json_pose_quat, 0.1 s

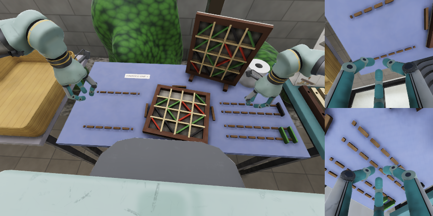R 494 -389 71, -1 1 -100, 23 -97 -2, 21, tips 0 -18 147, 16 9 147, -16 9 146. L 414 327 176, 0 0 -100, 21 -98 0, 21, tips 0 18 147, 17 -9 147, -16 -9 147. Base. Camera 95 5 602, 54 4 -84, 7 -100 0
{"right": {"position": [0.494, -0.389, 0.071], "rotation": [0.008, -0.993, -0.117, 0.002], "gripper": 0.021, "thumb": [0.000, -0.018, 0.147], "index": [0.016, 0.009, 0.147], "middle": [-0.016, 0.009, 0.146]}, "left": {"position": [0.414, 0.327, 0.176], "rotation": [0.001, 0.994, 0.105, -0.002], "gripper": 0.021, "thumb": [0.000, 0.018, 0.147], "index": [0.017, -0.009, 0.147], "middle": [-0.016, -0.009, 0.147]}, "base": [0.000, 0.000, 0.000]}

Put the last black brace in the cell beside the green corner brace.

{"right": {"position": [0.493, -0.460, 0.069], "rotation": [0.003, -0.998, -0.060, 0.003], "gripper": 0.020}, "left": {"index": [0.016, -0.009, 0.147]}}
